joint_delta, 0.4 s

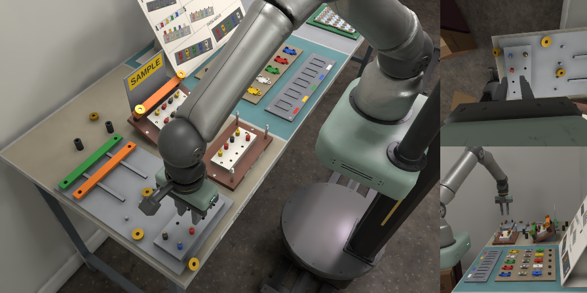R joints -56 45 18 82 -16 56 -11, 264 560 98, 0 0 -100, 100 -1 0, 26. Torso joints 499. Base. Camera 18 841 755, 34 -54 -77, -84 -55 2

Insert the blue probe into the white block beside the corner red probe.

R465571494397492527511500 B500500500
